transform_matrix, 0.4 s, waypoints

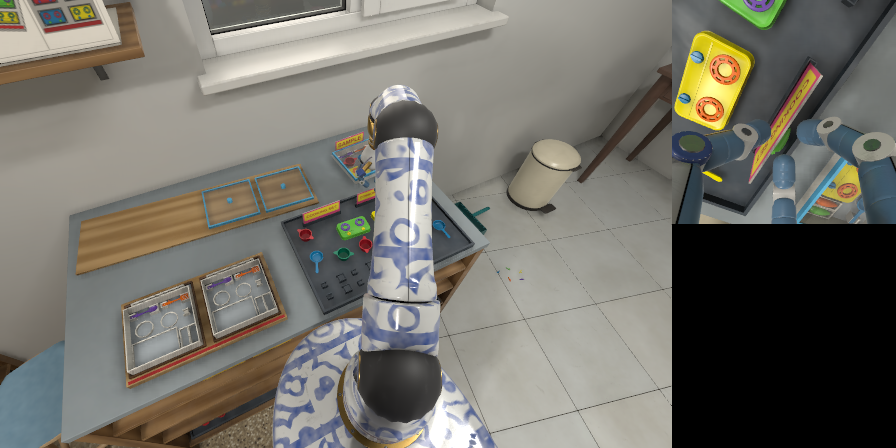R 573 -292 86, 1 0 -100, 100 -2 1, 24, tips 0 -20 147, 17 10 146, -17 10 147. Base. Camera 7 118 781, 55 -27 -79, -44 -90 0
matrix: 0.016 1.000 0.009 0.573 1.000 -0.016 0.005 -0.292 0.005 0.008 -1.000 0.086; gripper: 0.024; thumb: 0.000 -0.020 0.147; index: 0.017 0.010 0.146; middle: -0.017 0.010 0.147
base: 0.000 0.000 0.000

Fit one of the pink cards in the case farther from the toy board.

matrix: 0.016 1.000 0.009 0.573 1.000 -0.016 0.004 -0.292 0.005 0.009 -1.000 0.070; thumb: 0.000 -0.020 0.146; index: 0.018 0.010 0.147
